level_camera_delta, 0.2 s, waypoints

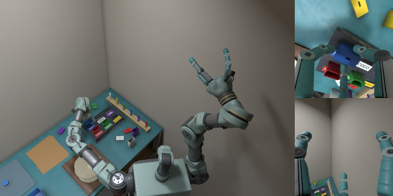R 262 552 654, -36 -18 92, 80 44 40, 142, tips 0 -82 147, 71 41 147, -71 41 147. L -351 1424 941, -1 100 3, -32 -3 95, 48, tips 0 32 147, 27 -16 146, -28 -16 147. Base. Camera 1533, 5 76 64, 100 -7 0

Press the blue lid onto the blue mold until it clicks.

R500500500i500500500m500500500 L504481503500500500489t500491500i494504501m507504500 B500500500
